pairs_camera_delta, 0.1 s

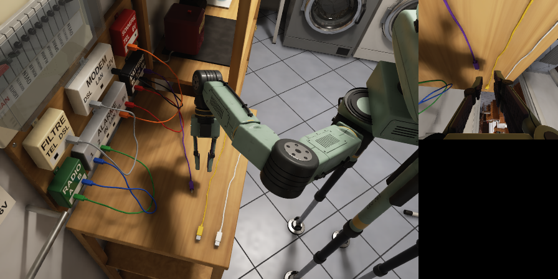R -17 73 936, -5 95 30, 100 4 4, 23. Base. Camera 873, 6 -61 -79

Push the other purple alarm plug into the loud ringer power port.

position x=-28 y=+21 z=+6 rotation rx=+0.4 ry=-4.2 rz=-5.5
